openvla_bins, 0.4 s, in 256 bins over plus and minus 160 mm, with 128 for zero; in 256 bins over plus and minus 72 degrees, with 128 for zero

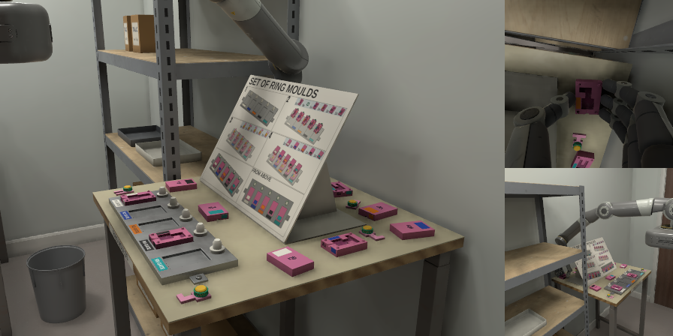R 101 -15 1286, 3 95 30, 84 -19 51, 44, tips 0 -36 176, 30 32 178, 0 31 178, -30 31 178. Base. Camera 376, 0 -96 -28

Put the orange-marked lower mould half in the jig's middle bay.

128 126 128 128 128 128 42 128 139 125 128 122 126 128 123 127 128 122 127 128 128 128
